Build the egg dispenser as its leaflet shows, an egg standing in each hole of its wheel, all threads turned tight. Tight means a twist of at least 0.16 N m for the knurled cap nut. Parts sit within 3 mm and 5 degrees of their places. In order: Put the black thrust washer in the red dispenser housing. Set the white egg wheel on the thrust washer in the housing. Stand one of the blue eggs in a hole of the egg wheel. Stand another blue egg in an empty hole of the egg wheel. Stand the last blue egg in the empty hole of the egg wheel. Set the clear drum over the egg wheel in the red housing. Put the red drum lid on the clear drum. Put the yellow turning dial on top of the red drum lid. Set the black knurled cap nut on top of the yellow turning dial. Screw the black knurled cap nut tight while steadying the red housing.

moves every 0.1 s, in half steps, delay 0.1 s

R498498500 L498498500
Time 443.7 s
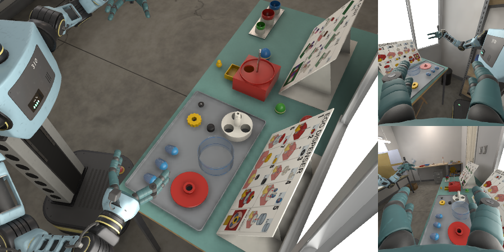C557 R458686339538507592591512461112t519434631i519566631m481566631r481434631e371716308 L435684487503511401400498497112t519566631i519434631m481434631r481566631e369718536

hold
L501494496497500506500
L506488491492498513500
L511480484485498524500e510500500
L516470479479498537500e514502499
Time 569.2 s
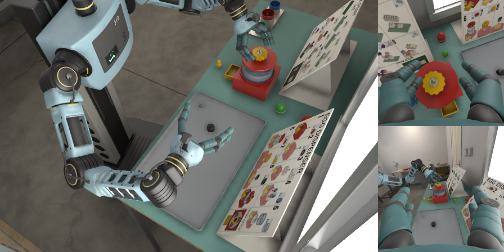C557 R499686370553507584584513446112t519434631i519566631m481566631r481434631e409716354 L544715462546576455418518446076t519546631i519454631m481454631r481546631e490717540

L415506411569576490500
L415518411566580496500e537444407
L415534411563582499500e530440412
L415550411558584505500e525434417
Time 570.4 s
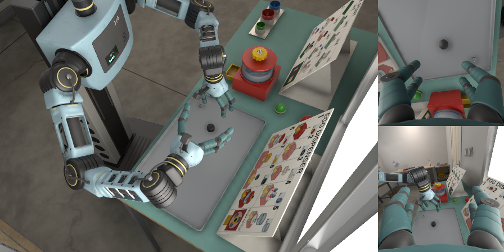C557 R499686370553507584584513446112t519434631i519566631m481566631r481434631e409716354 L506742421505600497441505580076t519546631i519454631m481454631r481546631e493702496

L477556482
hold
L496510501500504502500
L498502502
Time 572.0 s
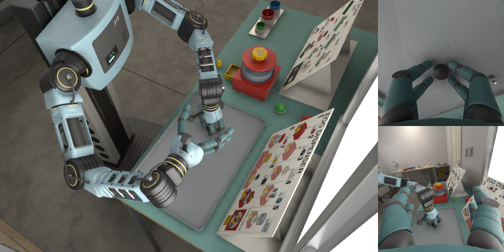C557 R499686370553507584584513446112t519434631i519566631m481566631r481434631e409716354 L502763417499600500453499588026t519520631i519478631m481478631r481522631e489709493

Lt500495500i500505500m500505500r500495500
Lt500495500i500506500m500506500r500494500
Lt500495500r500495500
Lt500495500i500505500m500505500r500495500
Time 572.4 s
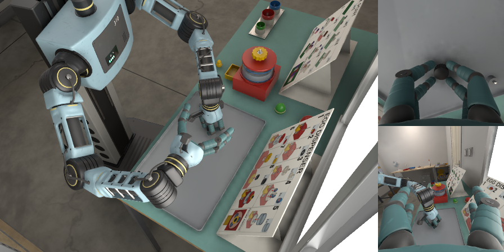C557 R499686370553507584584513446112t519434631i519566631m481566631r481434631e409716354 L502763417499600500453499588017t519516631i519483631m481482631r481517631e489709493

Lt500495500i500505500m500505500r500495500
Lt500495500i500505500m500505500r500495500
Lt500495500i500505500m500505500r500495500
Lt500501500i500501500m500500499r500497500
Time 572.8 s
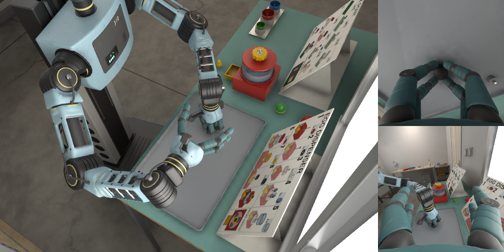C557 R499686370553507584584513446112t519434631i519566631m481566631r481434631e409716354 L502763417499600500453500588006t519511631i519488632m481487632r481511631e489709493

Lt500497499i500505498m500506498r500495498
Lt500495497i500509496m500509496r500492496
Lr500492496
Lt500495498m500509497r500492497
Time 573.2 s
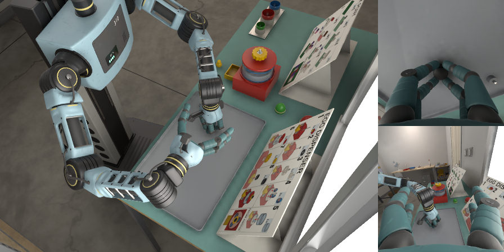C557 R499686370553507584584513446112t519434631i519566631m481566631r481434631e409716354 L502763417499600500453499588002t519509631i519490631m481490631r481509631e489709493

hold
Lr500493497
Lm500507497
hold
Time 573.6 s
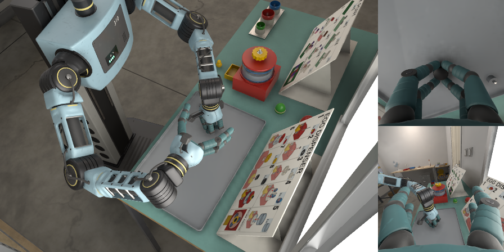C557 R499686370553507584584513446112t519434631i519566631m481566631r481434631e409716354 L502763417499600500453499588001t519508630i519491631m481491631r481509631e489709493

hold
L500470502
L499440504500498500500
L506406511500490498500e518460503
L514386523500478500500e524452513
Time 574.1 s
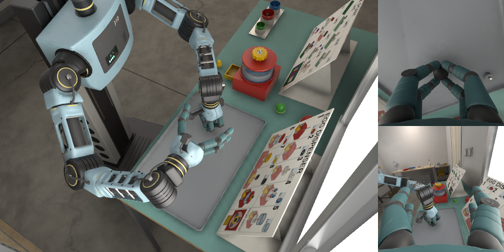C557 R499686370553507584584513446112t519434631i519566631m481566631r481434631e409716354 L502756418499600500452500588001t519508630i519491631m481491631r481509631e490707493

L527376540500460500500e528450525
L537378555500446500500e534440537
L547384567500432500500e539422556
L553390577500424500500e539408566
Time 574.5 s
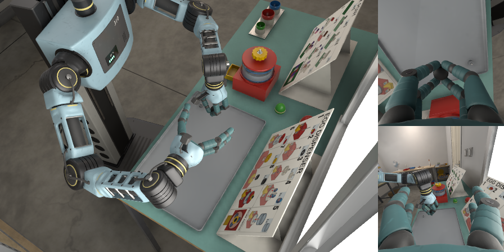C557 R499686370553507584584513447112t519434631i519566631m481566631r481434631e409716354 L508737424500600499431500573001t519508630i519491631m481491631r481509631e495698499

L556394581500418500500e533406565
L558398584502414500500e525408565
Re502496498 L561406588502408502500e516418568
L564416593500404502500e509424571
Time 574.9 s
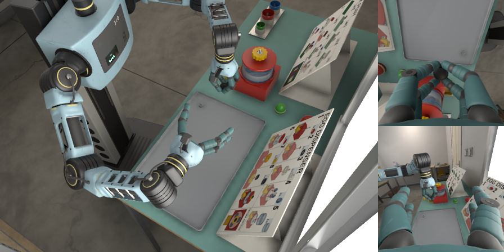C557 R499686370553507584584513447112t519434631i519566631m481566631r481434631e408716354 L516723435500600500409500541001t519508630i519491631m481491631r481509631e499687507

L568434598500400500500e506444568
L569450600500398500500e502460567
L569468600500398500500e501480561
L569482600500396500500e499490559
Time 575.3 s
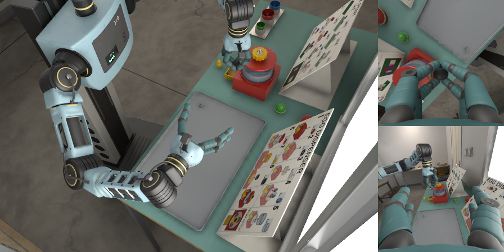C557 R499686370553507584584513447112t519434631i519566631m481566631r481434631e408716354 L528712452500600499402500480001t519508630i519491631m481491631r481509631e501676522

L570490598500396500500e499496553
L570496598502398500500e495498550
L563498591502406500500
L554500581502418500500
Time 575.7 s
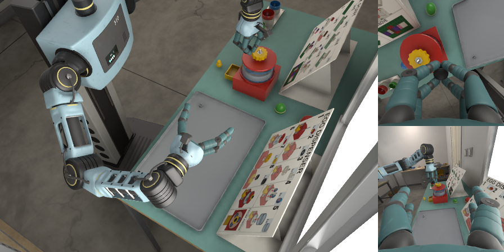C557 R499686370553507584584513446112t519434631i519566631m481566631r481434631e408716354 L540711467500600499428499431001t519508630i519491631m481491631r481509631e500675531

L537500555500444498500
L521500532
L506500513500488498500
hold
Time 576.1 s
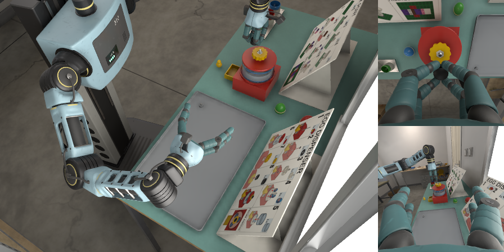C557 R499686370553507584584513446112t519434631i519566631m481566631r481434631e408716354 L544711474500600499447500416001t519508630i519491631m481491631r481509631e500676534

hold
hold
L514510492
L528518483
L532526481
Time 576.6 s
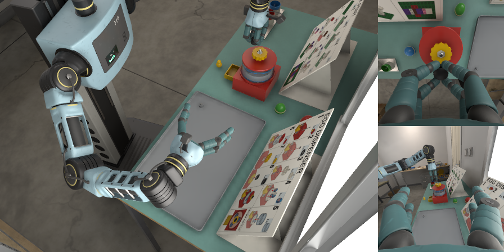C557 R499686370553507584584513446112t519434631i519566631m481566631r481434631e408716354 L545711474500600500447500415001t519508630i519491631m481491631r481509631e500676532

L525526484
L514520492
hold
hold
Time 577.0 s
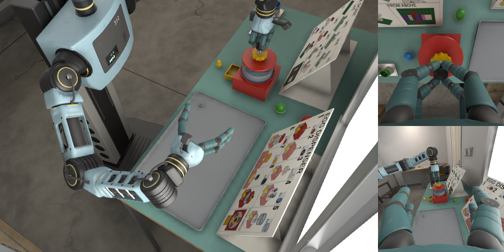C557 R499686370553507584584513446112t519434631i519566631m481566631r481434631e408716354 L550715471500600500447500415001t519508630i519491631m481491631r481509631e500677528

hold
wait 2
L498502502
L498506502
L498508502
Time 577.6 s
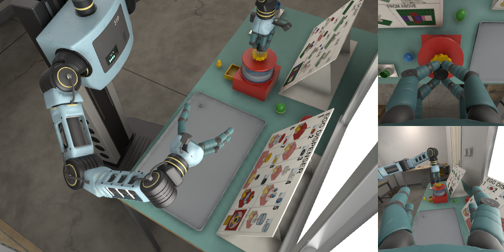C557 R499686370553507584584513446112t519434631i519566631m481566631r481434631e408716354 L550716471500600500447500415001t519508630i519491631m481491631r481509631e500677528

L497510504
L497510504
L497510504
hold
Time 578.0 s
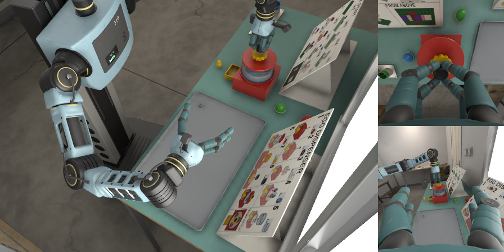C557 R499686370553507584584513446112t519434631i519566631m481566631r481434631e408716354 L550718471500600500447500415001t519508630i519491631m481491631r481509631e500678529

hold
hold
hold
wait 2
L499498504500546500500
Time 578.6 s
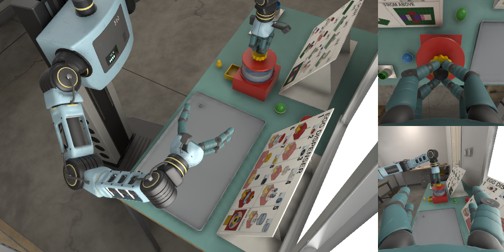C557 R499686370553507584584513446112t519434631i519566631m481566631r481434631e408716354 L550718471500600500447500415001t519508630i519491631m481492630r481509631e500678529

L499498504500592500500e501496492
L497498504500630500500
L497498504500644500500
L497500504500650500500
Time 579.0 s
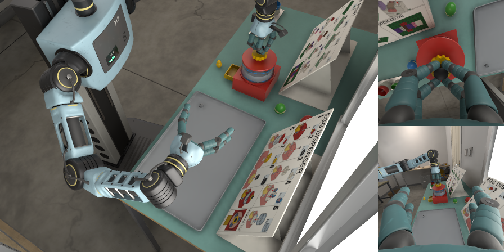C557 R499686370553507584584513446112t519434631i519566631m481566631r481434631e408716353 L550718471500600500420500440001t519508630i519491631m481492630r481509631e500678529

L498500502500652500500e501496492
L498498502500654500500
L497498504500654500500
L497500504500654500500
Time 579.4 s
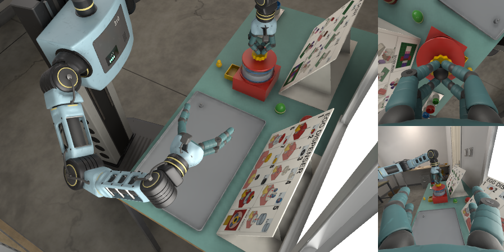C557 R499686370553507584584513446112t519434631i519566631m481566631r481434631e408716353 L550719471500600500404500529001t519508630i519491631m481492630r481509631e500678529

L497500504500652500500e501496496
L498498502500652502500
L498498502500652502500
L498498502500652500500
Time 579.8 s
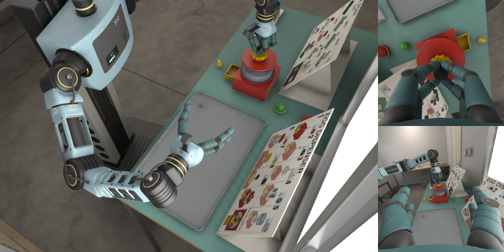C557 R499686370553507584584513446112t519434631i519566631m481566631r481434631e408716354 L550719471499600500457500590001t519508630i519491631m481492630r481509631e500678528

L498498502500654500500
L498498502500654500500e499498496
L498498502500654500500
L497498504500652500500
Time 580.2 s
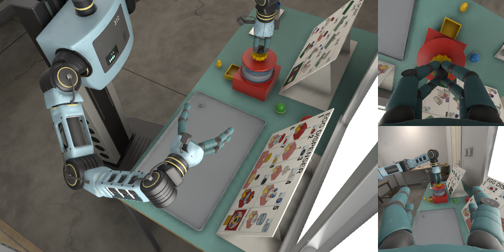C557 R499686370553507584584513446112t519434631i519566631m481566631r481434631e408716354 L550719471499600500538500593001t519508630i519491631m481492630r481509631e500678528

L497498504500652500500
L497498504500652500500e498496500
L497498504500654500500
L497498504500654500500
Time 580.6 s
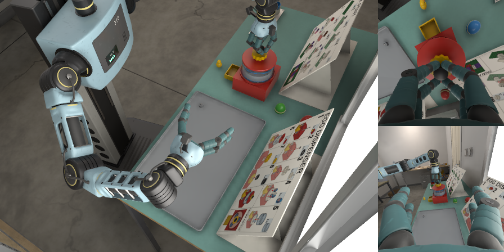C557 R499686370553507584584513446112t519434631i519566631m481566631r481434631e408716354 L550719471500600501594500534001t519508630i519491631m481492630r481509631e500677528

L497498504500646500500
L497498504498606500500
L497498504498562500500
hold
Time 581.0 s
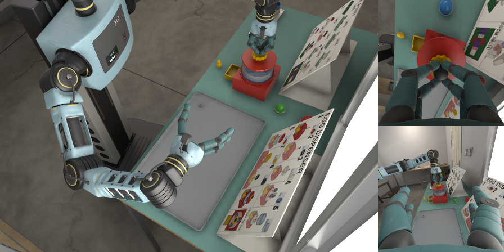C557 R499686370553507584584513446112t519434631i519566631m481566631r481434631e408716353 L550719471500600500593500464001t519508630i519491631m481492630r481509631e500678528

hold
hold
hold
R498506532493508503500t500506500i500494500m500494500r500506500
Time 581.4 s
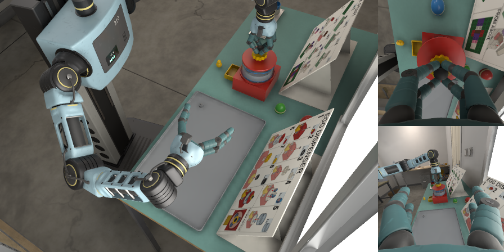C557 R499686370553507584584513446112t519434631i519566631m481566631r481434631e408716353 L550719471500600500590500457001t519508630i519491631m481492630r481509631e500678528

R501516563489514504500t500512500i500488500m500488500r500512500 L497498504500492500500t500499499i500504498m500502499r500497498
R502526600482524509500t500512500 L497498504500452500500t500505500i500497500m500495500r500504500
R504532625478528510500t500511500i500489500m500489500r500511500 L497498504500406500500t499509501i500492501m500491501r500508501e501496492
R505536639475532514500t500511500i500489500m500489500r500511500 L497498504500372500500t499509501i500491501m500491501r500509501
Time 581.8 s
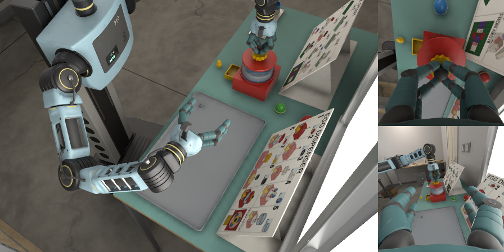C557 R500690382561516577577511437091t519447631i519554631m481554631r481446631e401719353 L550719471500600500597500476007t519512631i519489631m481488630r481511631e500678528

R504538647475532514500t500511500i500489500m500489500r500511500 L498498502500354500500i500491501m500492501r500508501
R503538649477532514500t500511500i500489500m500489500r500511500e490482488 L498500502500348500500i500496500m500496500r500505500e501498494
R501538651477532516500t500511500i500489500m500489500r500511500e521484494 L500500502500346500500i500499500m500499500r500501500
R501538649479532516500t500511500i500489500m500489500r500511500e555496508 L500500502500346500500
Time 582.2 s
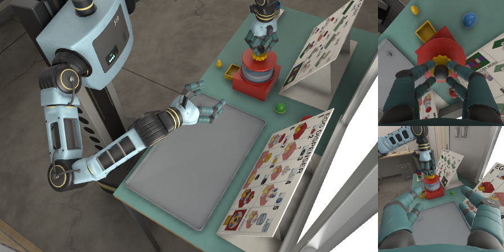C557 R502697404572532562563508423066t519460631i519542632m481542632r481458632e398716352 L549719471500600500584500554020t518518631i519481631m481482631r481519631e500678528

R501536649479532516500t500511500i500489500m500489500r500511500e591510527 L500500502500344500500t500499500
R504534647481532517500t500512500i500489500m500489500r500511500 L498500502500344500500
R504532647482534519500t500512499i500488499m500488499r500512499 L498500502500344500500
R506530647482534521500t500513499i500488499m500488499r500512499 L498498502500346500500
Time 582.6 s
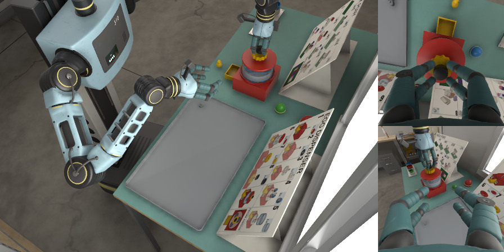C557 R503704427577546545548505413039t519474631i519530632m481530632r481470632e414719357 L550719471500600500515500599019t518517631i519482631m481482631r481518631e500678528

R506532647484534521500t500513500i500487500m500487500r500513500 L498498502500346500500e501500496
R511540642484532521500t500512500i500488500m500488500r500512500 L498498502500346500500
R516552635486528520500t500504500i500488500m500488500r500512500e619486619 L498498502500344500500
R527572617489524516500t500504500i500494500m500494500r500506500e588478597 L496500501500344500500
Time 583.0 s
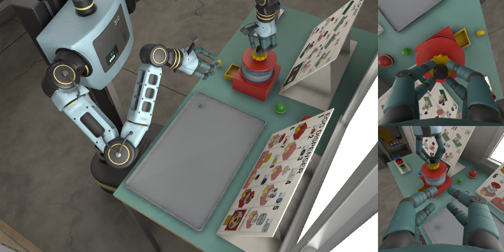C557 R505711449576559527532502405012t519488631i519516631m481516631r481484631e438719375 L550719471499600500436500577019t518517631i519482631m481482631r481518631e500678528

R537592596492518513500t500502500i500495500m500495500r500505500e562472570 L496500499500344500500
R549610566494512509500t500504499i500496498m500496498r500504498e540472538 L496498499500344500500
R557618543t500509496i500487494m500487494r500513494e521484520 L496498497500344498500
R557612523t500503499i500495498m500495498r500505498e506500511 L496498499500346498500
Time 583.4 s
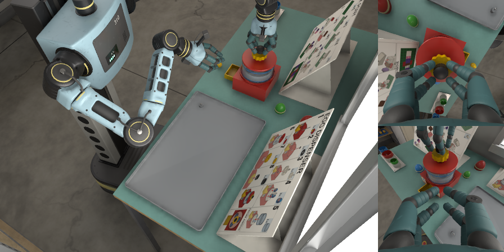C557 R511724462575564518524499403005t519490631i519511631m481511631r481489631e445716384 L550719471499600500401499513019t518517631i519482631m481482631r481518631e500678528

R548598513t500506497i500490496m500490496r500510496 L496498499500346498500
R531568506t500504499 L498498500500346500500
R516538501t500502499i500496499m500496499r500504499 L498498500500344500500e498498498
Rt500498502i500503502m500503502r500497502 L498498500500344500500
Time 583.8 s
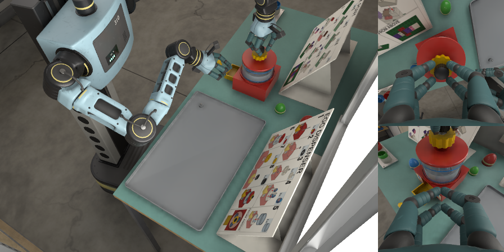C557 R519739464575564517523499403000t519493629i519506629m481506629r481494629e446717387 L550719471500600500432500427019t518517631i519482631m481482631r481518631e500678528

Rt500496502i500504503m500504503r500496503 L496498499500344500500
Rm500503502r500497502 L496498499500344500500
Ri500502501 L496498499500352500500
L496498499500392498500e500496498
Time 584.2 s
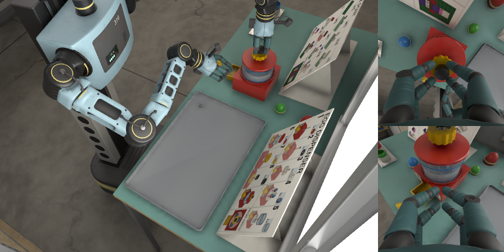C557 R519740464574564518523500403003t519490631i519510631m481509631r481491631e446717387 L550719471500600499509499400019t518517631i519482631m481482631r481518631e501679529

hold
L496498499500474500500
hold
hold
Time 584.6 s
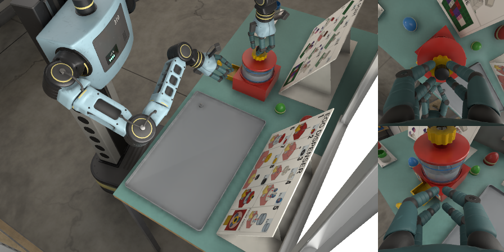C557 R519740464574564518524500403004t519490631i519510631m481509631r481491631e446717386 L550719471500600500536500407019t518517631i519482631m481482631r481518631e500678529

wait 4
R496496497 L496498497
hold
hold
R496498499
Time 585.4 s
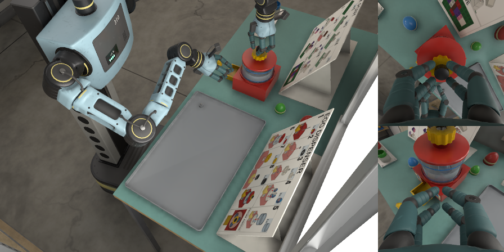C557 R519739464574564518523500403004t519490631i519510631m481509631r481491631e446717386 L550719471500600500536500407019t518517631i519482631m481482631r481518631e500678529

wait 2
Lt500494500i500506500m500505500r500494500
hold
Lt500494500m500505500
Lt500494500i500506500m500505500r500494500
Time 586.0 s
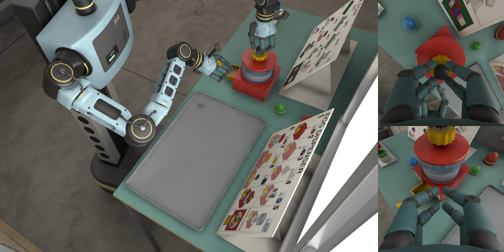C557 R519739464574564518523500403004t519490631i519510631m481509631r481491631e446717386 L550719471500600500536500407010t518513632i519486631m481486631r481514631e500678529

Lt500499500i500506500m500505500r500494500
Li500506500m500505500r500494500
Lt500501499i500507499m500501500r500493499
Lt500495498i500504498m500503499r500495498
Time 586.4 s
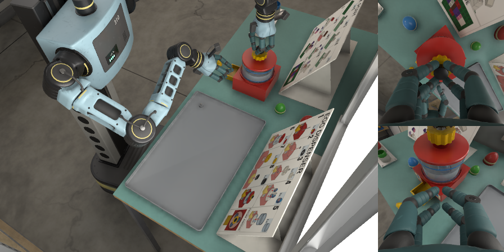C557 R519739464574564518523500403004t519490631i519510631m481509631r481491631e446717386 L550718471500600500536500407006t518512632i519490632m481489632r481511632e500678529

Lt500491497i500508496m500507497r500491496
Li500509495m500508496r500490495
L496498499500524498500
L496498501500570498500m500508497
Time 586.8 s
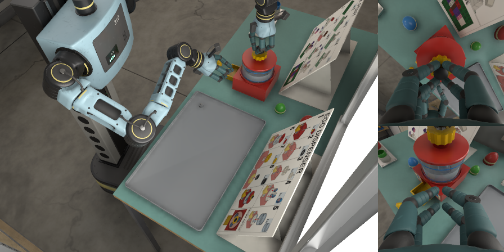C557 R519739464574564518523500403004t519490631i519510631m481509631r481491631e446717386 L550719471500600500534500406002t519509631i519491631m481491631r481508631e500678529

L496498501500612500500
L496498501500636500500
L496498499500646500500
L496498499500650500500e499496496
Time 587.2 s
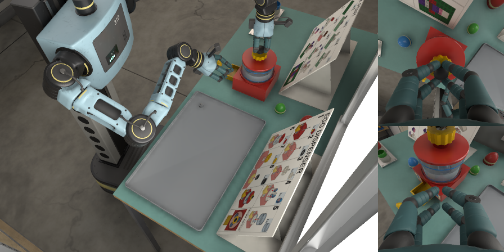C557 R519739464574564518523500403004t519490631i519510631m481509631r481491631e446717386 L550719471500600499470499405001t519509631i519491631m481492631r481508631e501679529

L496498499500652500500
L496498499500654500500
L496498499500654500500
L496498499500654500500
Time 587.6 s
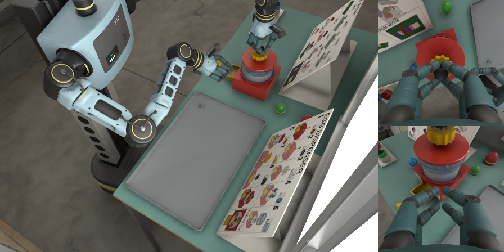C557 R519739464574564518524500403004t519490631i519510631m481509631r481491631e446717386 L550719471500600500409500459001t519508631i519491631m481492631r481508631e500678528

L496498499500652500500e498496498
L496498499500652500500
L496498499500652500500
L496498499500654500500
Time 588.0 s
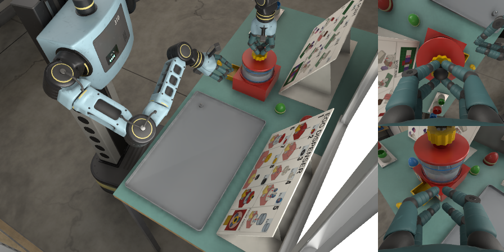C557 R519739464574564518524500403004t519490631i519510631m481509631r481491631e446717386 L550719471500600500408500539001t519508631i519491631m481492631r481508631e500678528

L496498499500654500500
L496498499500654500500e501496492
L496498499500652500500
L496498499500652500500
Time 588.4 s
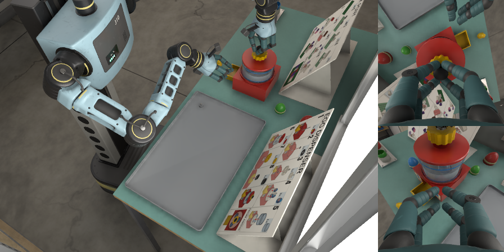C557 R519739464574564518523500403004t519490631i519510631m481509631r481491631e446717386 L550719471500600500468500595001t519508631i519491631m481492631r481508631e500678528

L496498499500652500500
L496498499500654500500
L496498499500654500500e498496498
L496498499500652500500
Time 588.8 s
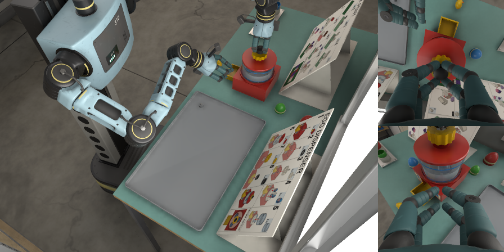C557 R519739464574564518523500403004t519490631i519510631m481509631r481491631e446717386 L550719471500600500548500587001t519508631i519491631m481492631r481508631e501678528

L496498501500652500500
L496498501500652500500
L496498501500654500500
L496498501500654500500e498496500
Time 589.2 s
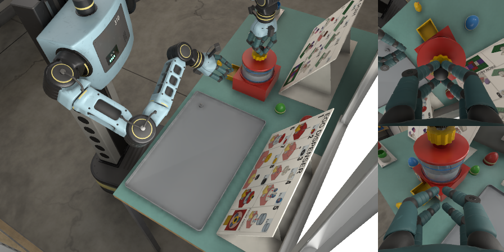C557 R519739464574564518523500403004t519490631i519510631m481509631r481491631e446717386 L550719471500600500597500523001t519508631i519491631m481492631r481508631e501678528

L496498501500628498500
L496498501500584498500
hold
hold
